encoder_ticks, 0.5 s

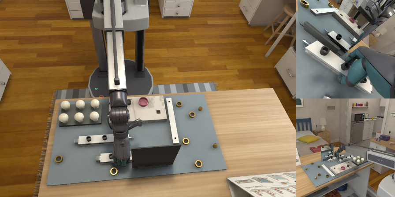R joints -5 81 301 -1 -45 2, 910 93 28, 0 0 -100, 100 7 0, 39, tips 15 17 122, 21 71 123, 4 72 123, -13 72 119, -27 85 105. Torso joints 638. Base. Camera 1218 138 973, -56 6 -83, 4 100 5
1989,2966,301,2037,1538,2070,39,15,17,122,21,71,123,4,72,123,-13,72,119,-27,85,105,638,0,0,2048

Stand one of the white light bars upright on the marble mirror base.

1989,2966,301,2037,1538,2070,21,16,32,119,21,63,122,4,67,122,-13,68,120,-27,82,106,638,0,0,2048
